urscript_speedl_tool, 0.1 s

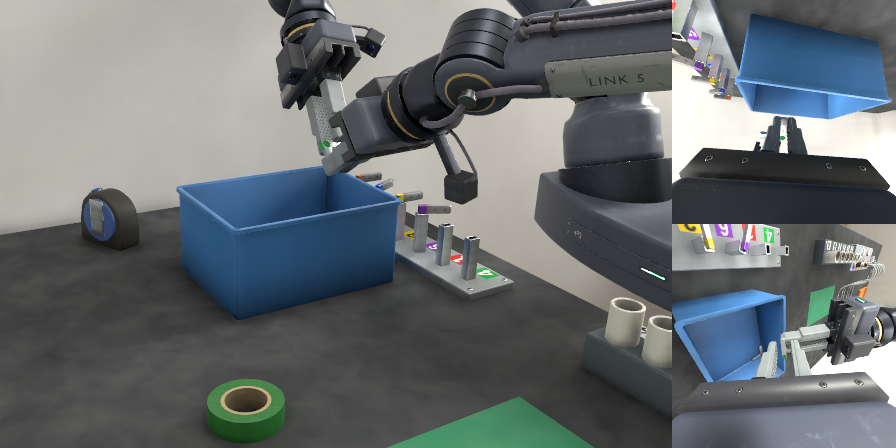R 5 211 825, 22 69 -69, 45 -70 -55, 19. L 13 228 792, -50 59 63, -78 0 -63, 9. Camera 1222, 1 35 94, 100 -4 0

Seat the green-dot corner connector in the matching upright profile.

speedl(in_tool([0.001, 0.002, 0.004, 0.00, 0.00, 0.00]), a=5) # right
rq_move(255) # right
speedl(in_tool([0.000, 0.000, 0.000, 0.00, 0.00, 0.00]), a=5) # left
rq_move(254) # left
